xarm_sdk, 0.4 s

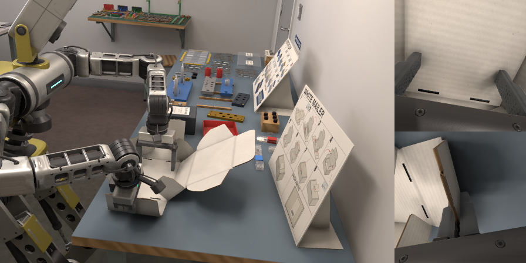R 419 -256 34, 1 35 -94, -1 -94 -35, 2. L 425 10 15, 0 0 -100, -100 2 0, 100. Base. Camera 654 -1107 677, -8 90 -43, 99 12 7
right.set_servo_cartesian([419.2, -255.5, 34.3, -159.3, 0.0, -0.8])
right.set_gripper_position(19)
left.set_servo_cartesian([425.3, 10.0, 14.8, -179.9, -0.1, -91.4])
left.set_gripper_position(771)
base.move(0.0, 0.0, 0.0)

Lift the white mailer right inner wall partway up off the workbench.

right.set_servo_cartesian([421.1, -256.2, 44.7, -162.2, -0.2, -1.3])
right.set_gripper_position(0)
left.set_servo_cartesian([423.9, 10.2, 3.9, -179.8, -0.1, -91.2])
left.set_gripper_position(775)
